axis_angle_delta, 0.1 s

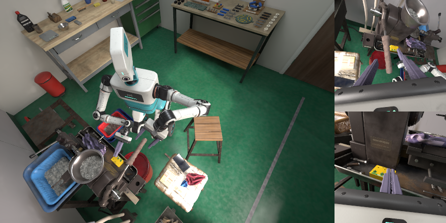R 535 -24 49, 94 -9 -31, -10 -100 0, 2. L 450 246 343, 38 -52 -77, -16 -85 50, 80. Base. Camera 673 532 1175, -47 -22 -85, -32 95 -7

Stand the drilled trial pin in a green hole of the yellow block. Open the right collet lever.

right position: 0.0 0.0 0.0; rotation: 0.99 -0.10 -0.09 0.1; gripper: 1.4
left position: 0.0 0.0 0.0
base: 0.0 0.0 0.0
